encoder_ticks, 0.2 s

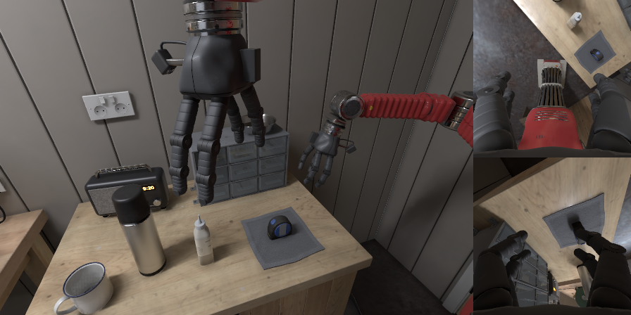R joints 33 91 -23 120 -84 74 95, 428 -414 1030, 29 21 -93, -42 90 7, 76, tips 18 -46 147, 18 46 147, -18 46 147, -18 -46 147. L joints 141 8 -109 70 -42 98 -33, 472 3 1295, 0 0 -100, 0 -100 0, 126, tips 18 74 147, 18 -74 147, -18 -74 147, -18 74 147. Torso joints 444. Camera 324 230 1445, 44 -76 -48, -88 -47 -5
2420,3085,1782,3413,1094,2893,3132,76,18,-46,147,18,46,147,-18,46,147,-18,-46,147,3648,2137,808,2845,1564,3159,1676,126,18,74,147,18,-74,147,-18,-74,147,-18,74,147,444

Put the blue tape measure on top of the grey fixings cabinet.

2466,3013,1712,3451,1028,2849,3109,77,18,-47,147,18,47,147,-18,47,147,-18,-47,147,3647,2138,807,2848,1564,3157,1676,126,18,74,147,18,-74,147,-18,-74,147,-18,74,147,445
